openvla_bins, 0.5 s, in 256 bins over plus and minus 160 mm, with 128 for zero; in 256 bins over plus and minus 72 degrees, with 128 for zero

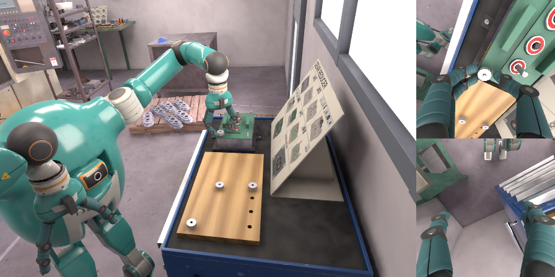R -265 208 585, 8 85 52, 59 -46 66, 126, tips 0 -75 146, 12 74 147, -12 74 147. L 44 -29 983, 9 85 52, 96 -20 18, 26, tips 0 22 146, 12 -22 146, -12 -21 147. Base. Camera 1534, -8 -85 -52

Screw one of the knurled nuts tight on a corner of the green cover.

128 128 128 128 128 128 255 128 128 128 128 128 128 128 128 128 127 127 129 120 40 74 51 128 126 128 128 129 128 128 129 128 128 128 128
